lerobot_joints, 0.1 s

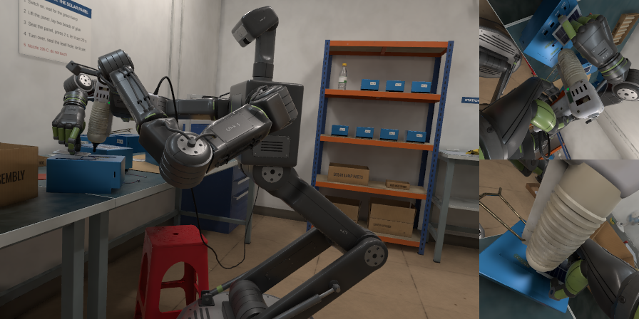R joints 84 12 -71 58 102 -77 -48, 562 22 823, 1 -1 -100, -3 100 -1, 35, tips 15 13 111, 15 81 112, 6 45 64, -10 42 58, -22 41 53. L joints 59 38 -34 108 112 -76 144, 427 26 988, -10 -98 19, -4 20 98, 42, tips 14 -21 124, 21 -79 126, 5 -76 125, -12 -73 121, -28 -84 110. Torso joints 231. Base. Camera 312 1110 965, -21 -97 -12, -98 20 7
{"right_j1.pos": 84.3, "right_j2.pos": 11.6, "right_j3.pos": -70.6, "right_j4.pos": 57.7, "right_j5.pos": 101.7, "right_j6.pos": -77.0, "right_j7.pos": -48.4, "right_grip.pos": 36, "right_thumb_x.pos": 15.4, "right_thumb_y.pos": 13.1, "right_thumb_z.pos": 111.4, "right_index_x.pos": 15.3, "right_index_y.pos": 80.9, "right_index_z.pos": 112.1, "right_middle_x.pos": 6.2, "right_middle_y.pos": 44.6, "right_middle_z.pos": 64.1, "right_ring_x.pos": -10.0, "right_ring_y.pos": 42.0, "right_ring_z.pos": 57.6, "right_little_x.pos": -21.5, "right_little_y.pos": 40.8, "right_little_z.pos": 52.5, "left_j1.pos": 59.1, "left_j2.pos": 38.0, "left_j3.pos": -33.7, "left_j4.pos": 108.1, "left_j5.pos": 111.7, "left_j6.pos": -76.1, "left_j7.pos": 144.4, "left_grip.pos": 43, "left_thumb_x.pos": 14.5, "left_thumb_y.pos": -21.4, "left_thumb_z.pos": 123.7, "left_index_x.pos": 20.7, "left_index_y.pos": -79.4, "left_index_z.pos": 125.6, "left_middle_x.pos": 4.6, "left_middle_y.pos": -76.4, "left_middle_z.pos": 124.9, "left_ring_x.pos": -12.4, "left_ring_y.pos": -73.4, "left_ring_z.pos": 121.1, "left_little_x.pos": -27.6, "left_little_y.pos": -84.5, "left_little_z.pos": 109.6, "t1.pos": 230.7, "forward.pos": 0.0, "left.pos": 0.0, "turn_left.pos": 0.0}

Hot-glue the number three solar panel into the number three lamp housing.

{"right_j1.pos": 84.3, "right_j2.pos": 11.6, "right_j3.pos": -70.7, "right_j4.pos": 57.8, "right_j5.pos": 101.6, "right_j6.pos": -77.0, "right_j7.pos": -48.3, "right_grip.pos": 20, "right_thumb_x.pos": 15.4, "right_thumb_y.pos": 17.6, "right_thumb_z.pos": 110.7, "right_index_x.pos": 15.8, "right_index_y.pos": 76.6, "right_index_z.pos": 111.7, "right_middle_x.pos": 6.3, "right_middle_y.pos": 44.6, "right_middle_z.pos": 64.0, "right_ring_x.pos": -10.1, "right_ring_y.pos": 42.2, "right_ring_z.pos": 57.4, "right_little_x.pos": -21.1, "right_little_y.pos": 40.8, "right_little_z.pos": 52.5, "left_j1.pos": 60.1, "left_j2.pos": 41.4, "left_j3.pos": -30.6, "left_j4.pos": 110.2, "left_j5.pos": 115.5, "left_j6.pos": -77.9, "left_j7.pos": 146.2, "left_grip.pos": 28, "left_thumb_x.pos": 18.0, "left_thumb_y.pos": -48.4, "left_thumb_z.pos": 115.7, "left_index_x.pos": 20.7, "left_index_y.pos": -59.9, "left_index_z.pos": 122.1, "left_middle_x.pos": 4.6, "left_middle_y.pos": -65.9, "left_middle_z.pos": 122.4, "left_ring_x.pos": -12.4, "left_ring_y.pos": -70.8, "left_ring_z.pos": 121.1, "left_little_x.pos": -27.6, "left_little_y.pos": -84.0, "left_little_z.pos": 109.6, "t1.pos": 230.8, "forward.pos": -0.2, "left.pos": -0.1, "turn_left.pos": 0.0}
